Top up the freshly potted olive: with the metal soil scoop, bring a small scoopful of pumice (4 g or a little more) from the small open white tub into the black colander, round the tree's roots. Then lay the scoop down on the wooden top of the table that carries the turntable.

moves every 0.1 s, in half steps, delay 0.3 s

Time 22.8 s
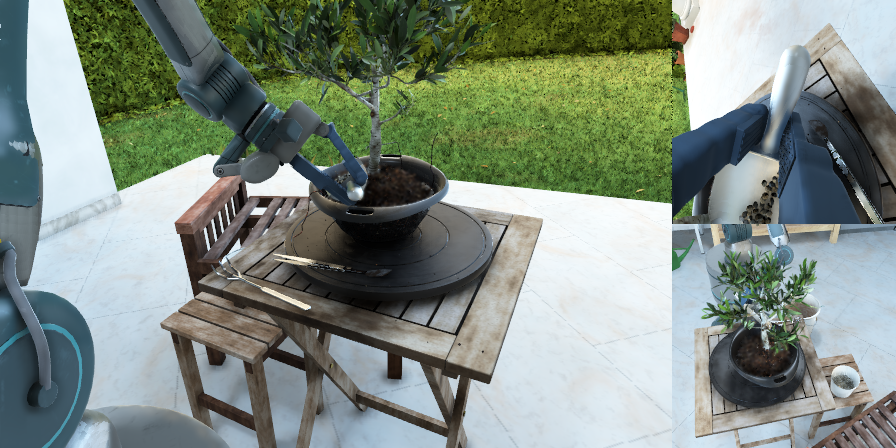C527 R511570411576564491436574478016e450462349

R534472518479504469500
R527472521477506470500
R516472522476506472500
R506472522476506472500
R499472522475506473500
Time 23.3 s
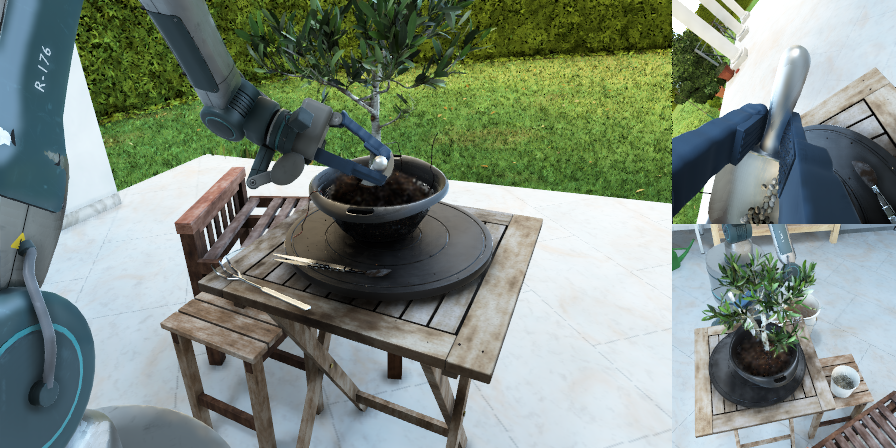C527 R523563416590536477458583465016e452472364

R493474522472506474500
R491476521472504474500
R490476520471504475500
R491478518470504477500
R492482517470502480500
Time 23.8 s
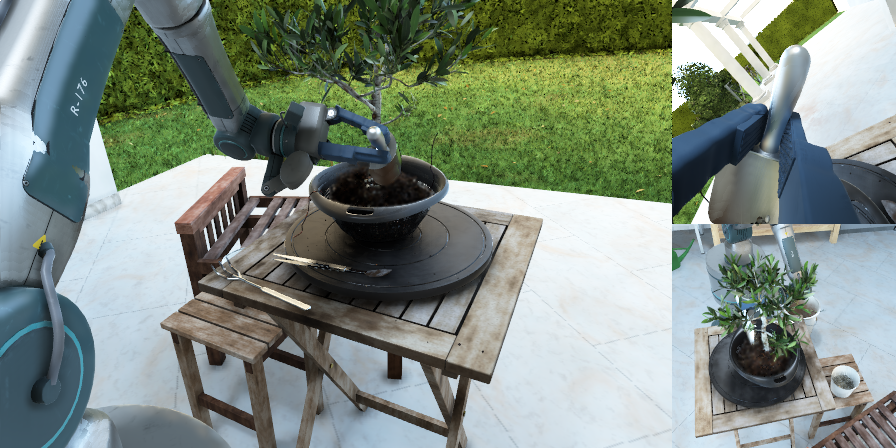C527 R523557423594506466476581446016e453484378

R494484515473500482500
R494488511480500487500
R496492505489500492500
R498496499497500498500
hold
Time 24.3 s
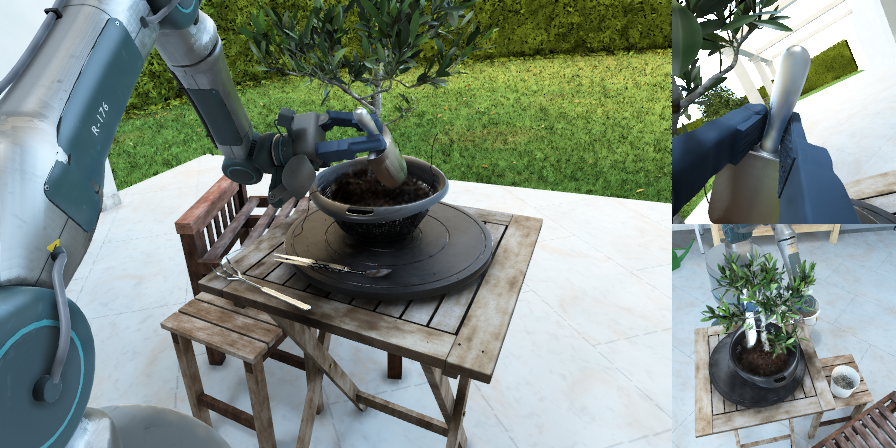C527 R521552428592479466488567427016e453495387

R500496497
hold
hold
hold
hold
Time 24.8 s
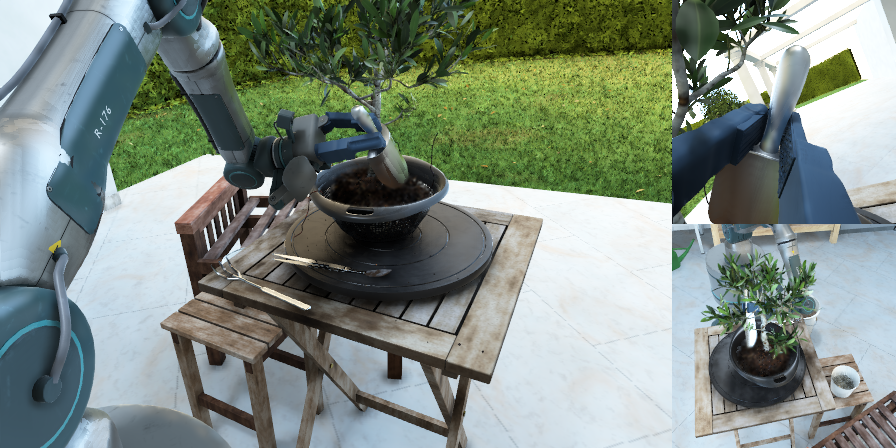C527 R521552429591477467489565425016e454497388

hold
hold
hold
hold
hold
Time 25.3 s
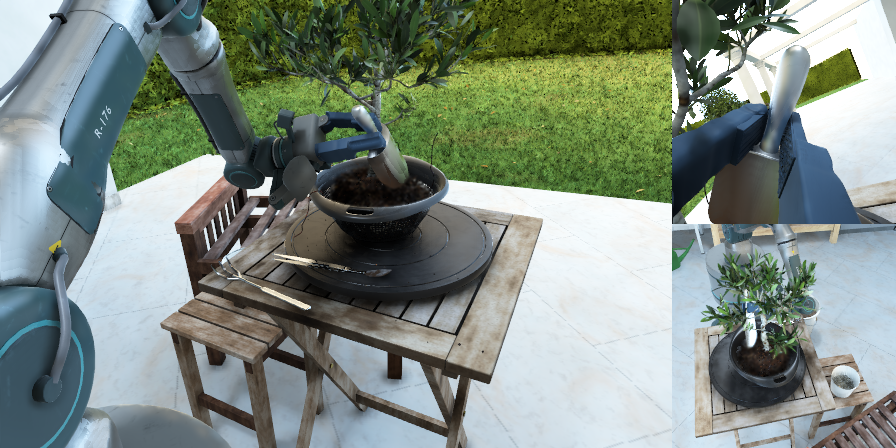C527 R521552429591477467489565425016e454497388

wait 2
R489502479510500503500
R477508457521502506500
R472510444530502507500
R473514439533502510500
R476512436533502513500
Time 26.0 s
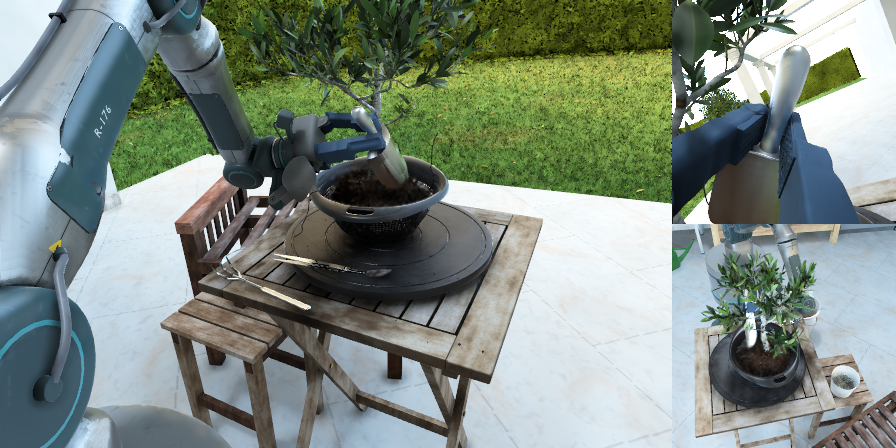C527 R521553427592478466489567426016e453496387

R481508435535504514500
R486508436535506514500
R490508440534506515500
R496512439532506517500
R502514438531506519500
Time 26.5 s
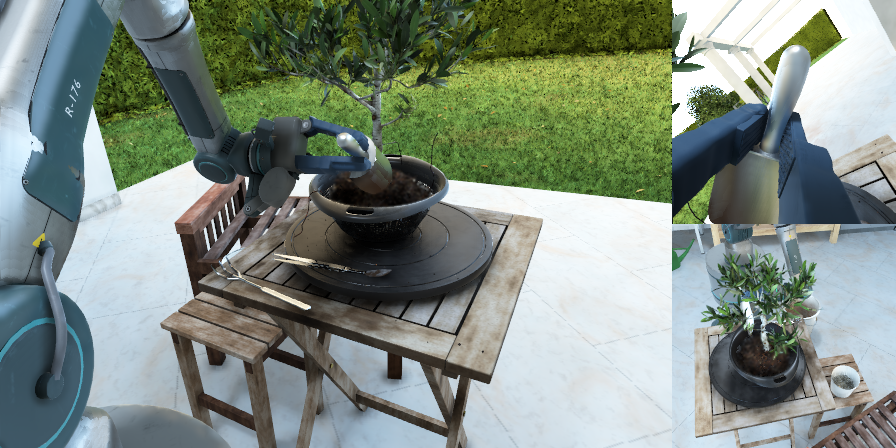C527 R514556411592498462481584449016e449484378

R506520439530508520500
R509524439530508520500
R514528438528508519500
R519534439527510521500
R522544444527510523500
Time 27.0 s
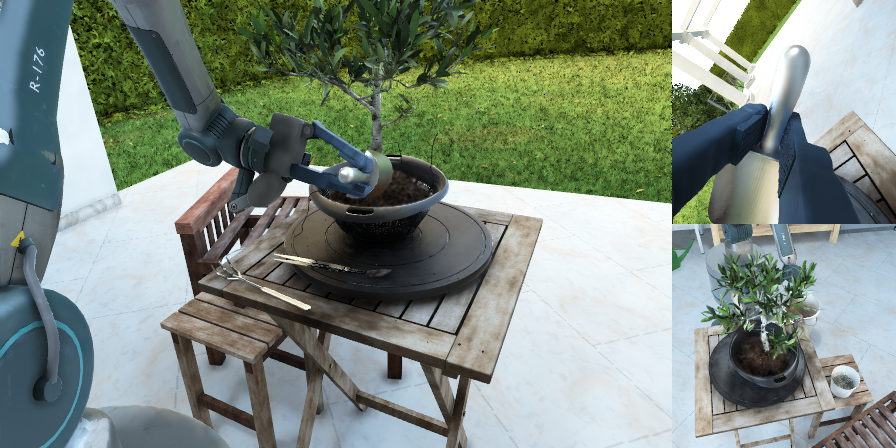C527 R514561395588525460464590476016e450471363

R526554449526510525500
R528560456523510525500
R532564464523510525500
R536566472523512525500
R537564481521512526500
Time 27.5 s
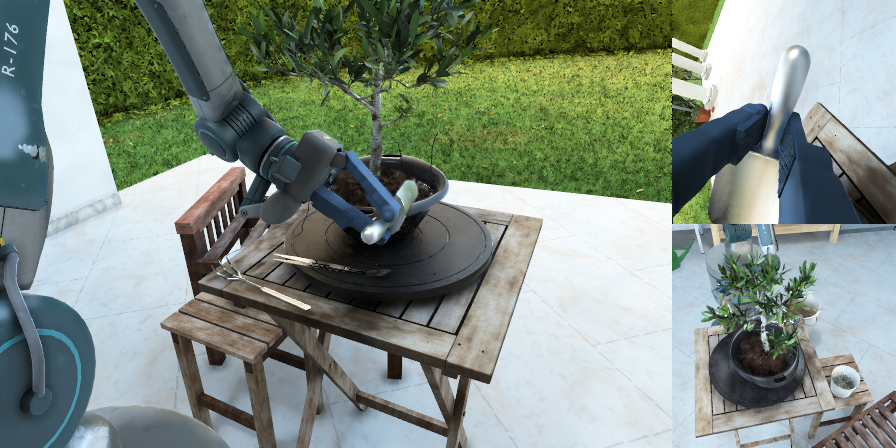C527 R520573380577552463445584503016e455464350

R542562491521512526500
R546558499521514526500
R547550508521514526500
R549542515522514524500
R550538517522514524500
